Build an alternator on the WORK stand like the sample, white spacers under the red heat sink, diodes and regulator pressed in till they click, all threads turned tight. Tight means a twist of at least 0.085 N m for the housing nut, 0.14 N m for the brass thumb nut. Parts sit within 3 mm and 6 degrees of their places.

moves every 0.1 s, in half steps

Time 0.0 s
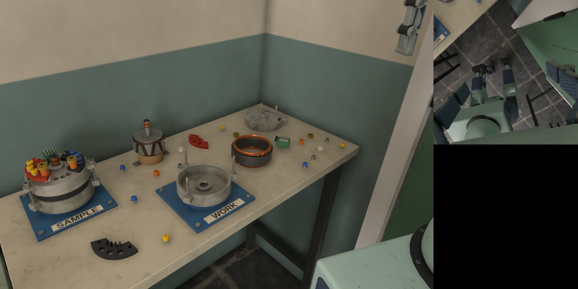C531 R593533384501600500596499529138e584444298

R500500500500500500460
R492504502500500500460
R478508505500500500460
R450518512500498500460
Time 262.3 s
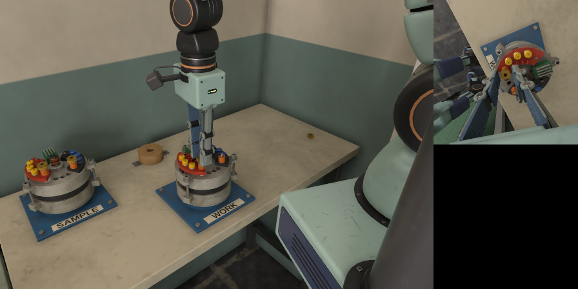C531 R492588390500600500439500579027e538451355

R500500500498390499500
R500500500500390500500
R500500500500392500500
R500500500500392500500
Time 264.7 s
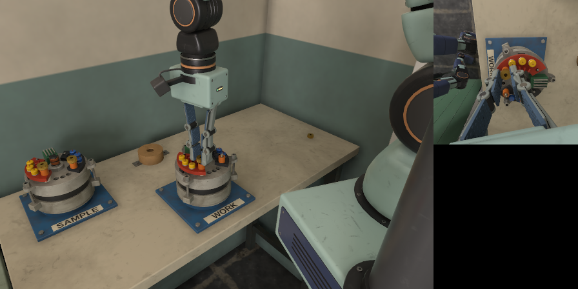C531 R492588390500600499427501568019e540451358

R500502500500614500500
R500502500501612498500e480500478
R500502500501612498500
R502502501500612500500
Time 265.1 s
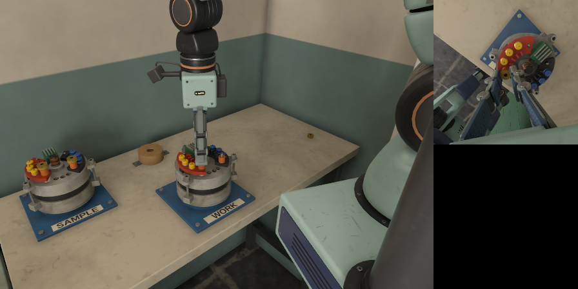C531 R492589390501600499502501600019e536451354

R502502501500610500500
R500502500500610500500
R500502500500612500500
R500502500501612498500
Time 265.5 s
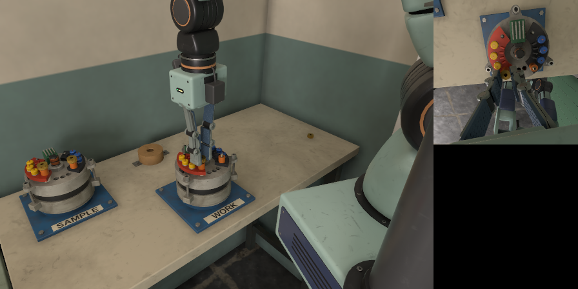C531 R492589390500600500575500567019e534451350

R502500501500612500500e480504476
R502500501500612500500
R500500500501610498500
R502500501501610498500
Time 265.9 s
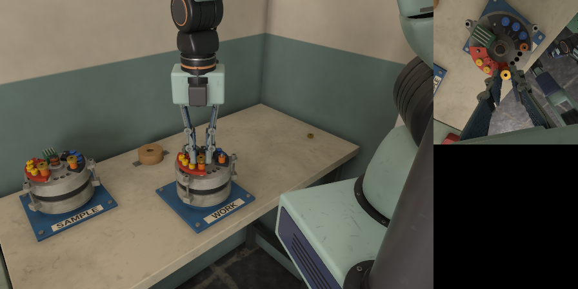C531 R492589390500600500599500489019e530452346

R502500501500610500500
R502500501500610500500
R502500501501610498500
R502500501501612498500
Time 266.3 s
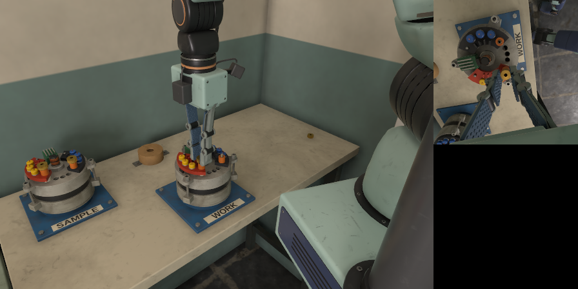C531 R492589390500600500560500420019e526453341

R502500501500612500500e471514470
R502500501500610500500
R500500500499610497500
R500500500498612499500
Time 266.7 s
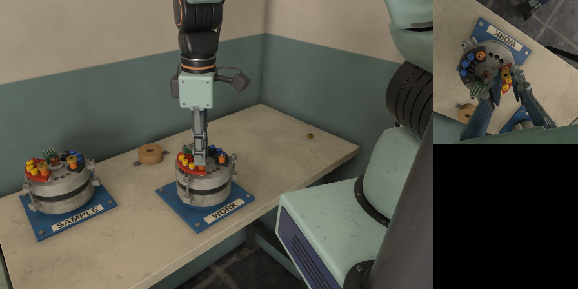C531 R492589391501600500482500402019e521456335

R500500500500610500500
R500500500500608500500
R502500501500602500500e462530460
R500500500501588498500e448544447
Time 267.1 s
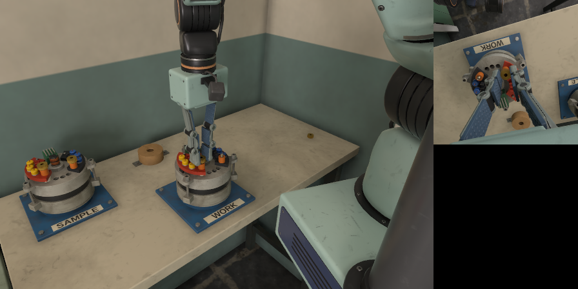C531 R492589391500600500417500445019e514461328

R500500500501554498500e462536460
hold
hold
hold
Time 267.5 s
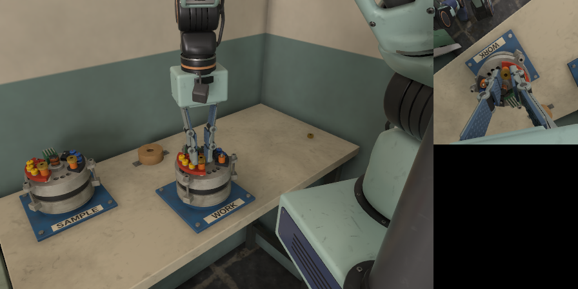C531 R492589391501600500406501466018e509465323

R500500500500500500510
R500500500500500500508
hold
hold
